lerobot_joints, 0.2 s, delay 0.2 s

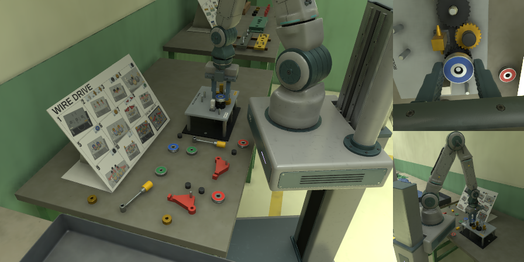R joints 54 20 4 145 -5 15 -115, 251 -226 137, 0 0 -100, -94 34 0, 38. Torso joints 595. Base. Camera 374 745 677, -3 -81 -58, -100 4 -1
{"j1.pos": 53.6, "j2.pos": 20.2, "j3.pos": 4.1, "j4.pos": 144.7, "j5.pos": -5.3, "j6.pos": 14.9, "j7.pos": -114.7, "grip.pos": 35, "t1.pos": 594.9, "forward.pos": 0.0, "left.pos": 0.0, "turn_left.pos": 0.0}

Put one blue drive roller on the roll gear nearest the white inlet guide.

{"j1.pos": 53.1, "j2.pos": 21.9, "j3.pos": 3.6, "j4.pos": 144.7, "j5.pos": -5.7, "j6.pos": 13.1, "j7.pos": -114.3, "grip.pos": 26, "t1.pos": 594.9, "forward.pos": 0.0, "left.pos": 0.0, "turn_left.pos": 0.0}
